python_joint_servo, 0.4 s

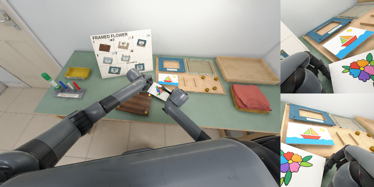R joints -13 30 -26 117 -14 -74 92, 463 -277 779, 18 18 -97, 61 -79 -3, 17, tips 15 24 124, 26 70 126, 6 44 75, -13 40 67. L joints 41 7 -57 70 31 -49 36, 575 -149 780, -16 -22 -96, -86 51 3, 17, tips 15 -23 123, 26 -70 125, 6 -44 75, -13 -40 67. Torso joints 669. Base. Head -9 57. Camera 119 -11 1410, 54 -8 -84, -16 -99 0
right.servo_j([-0.232, 0.523, -0.445, 2.034, -0.241, -1.300, 1.609])
right.gripper.move(0.017)
right.move_thumb(0.015, 0.024, 0.124)
right.move_index(0.026, 0.070, 0.126)
right.move_middle(0.006, 0.044, 0.075)
right.move_ring(-0.013, 0.040, 0.067)
left.servo_j([0.715, 0.124, -0.988, 1.229, 0.546, -0.852, 0.633])
left.gripper.move(0.017)
left.move_thumb(0.015, -0.023, 0.123)
left.move_index(0.026, -0.070, 0.125)
left.move_middle(0.006, -0.044, 0.075)
left.move_ring(-0.013, -0.040, 0.067)
torso.move(0.669)
base.move(0.000, 0.000, 0.000)
head.move(-0.156, 0.996)

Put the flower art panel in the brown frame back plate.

right.servo_j([-0.217, 0.524, -0.454, 2.106, -0.225, -1.355, 1.567])
right.gripper.move(0.019)
right.move_thumb(0.019, 0.022, 0.124)
right.move_index(0.026, 0.070, 0.125)
right.move_middle(0.006, 0.044, 0.074)
left.servo_j([0.715, 0.196, -0.997, 1.363, 0.550, -0.916, 0.687])
left.gripper.move(0.018)
left.move_thumb(0.020, -0.022, 0.124)
left.move_index(0.026, -0.070, 0.126)
left.move_ring(-0.013, -0.041, 0.067)
